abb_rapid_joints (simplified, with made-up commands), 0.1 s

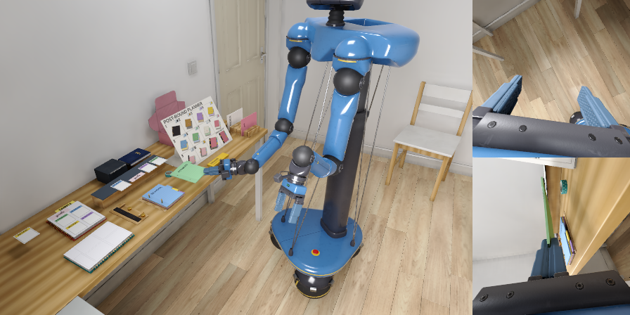R joints -36 14 66 -91 -52 4, 644 -25 75, 96 -28 -9, -11 -6 -99, 3. L joints 34 4 125 0 -102 149, 444 457 142, 39 25 -89, 10 -97 -23, 94. Torso joints 642. Base. Camera 847 1269 919, -23 -83 -51, -96 29 -4
T_ROB_R: MoveAbsJ [-35.9,14.3,66.1,-91.2,-52.0,3.5], v10, fine, tool0;
T_ROB_R: g_MoveTo 3.0;
T_ROB_L: MoveAbsJ [33.7,4.4,124.9,0.4,-102.0,149.3], v10, fine, tool0;
T_ROB_L: g_MoveTo 94.0;
Set_torso [642.1];
Set_base [0.0,0.0,0.0];

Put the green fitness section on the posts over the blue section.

T_ROB_R: MoveAbsJ [-35.9,14.2,66.3,-91.3,-52.0,3.5], v200, fine, tool0;
T_ROB_R: g_MoveTo 0.0;
T_ROB_L: MoveAbsJ [33.7,4.4,125.1,0.4,-102.1,149.3], v200, fine, tool0;
Set_base [33.7,16.0,0.1];
